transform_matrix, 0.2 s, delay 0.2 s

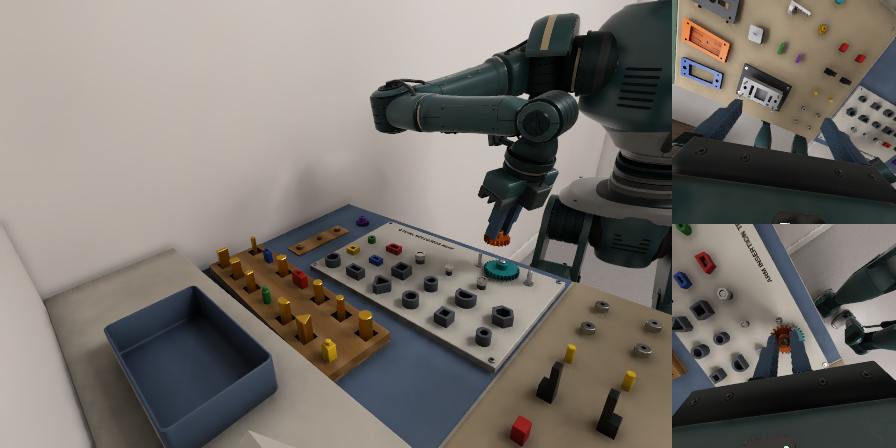R 331 -219 99, -14 -23 -96, -86 51 0, 17. L 523 98 271, 0 0 -100, 0 -100 0, 110. Base. Camera 959 -111 420, -72 -53 -44, -56 83 -8
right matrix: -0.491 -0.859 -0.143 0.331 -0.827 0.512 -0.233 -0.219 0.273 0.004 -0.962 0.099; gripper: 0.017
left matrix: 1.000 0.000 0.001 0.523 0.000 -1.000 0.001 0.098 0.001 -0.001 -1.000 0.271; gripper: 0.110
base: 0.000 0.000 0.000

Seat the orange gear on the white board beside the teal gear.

right matrix: -0.463 -0.877 -0.133 0.347 -0.846 0.481 -0.230 -0.158 0.265 0.006 -0.964 0.074; gripper: 0.009
left matrix: 1.000 0.000 0.001 0.523 0.000 -1.000 0.000 0.098 0.001 0.000 -1.000 0.271
